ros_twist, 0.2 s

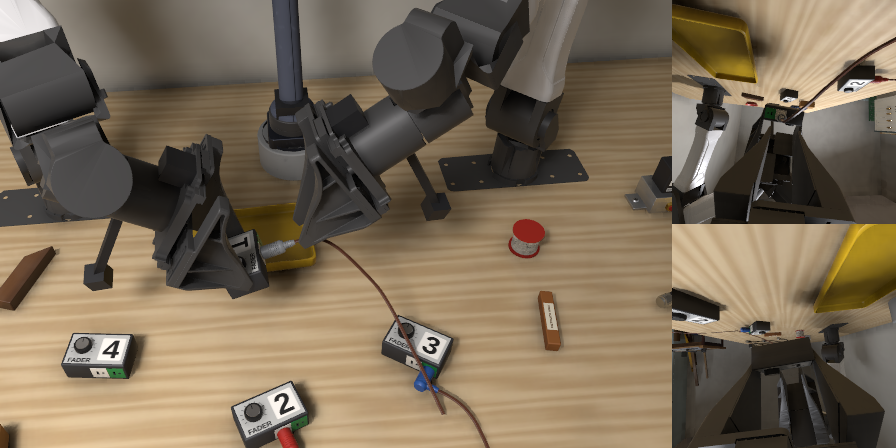R 271 -73 97, -3 85 -53, -99 -8 -8, 64. L 262 1 127, 13 -85 -52, 99 10 9, 32. Camera 709 -21 593, -69 8 -72, 11 99 0

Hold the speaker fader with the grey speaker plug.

right_twist: {linear: {x: 0.000, y: 0.000, z: 0.000}, angular: {x: 0.00, y: 0.00, z: 0.00}}
right_gripper: {position: 0.054}
left_twist: {linear: {x: 0.000, y: 0.000, z: 0.000}, angular: {x: 0.00, y: 0.00, z: 0.00}}
left_gripper: {position: 0.032}
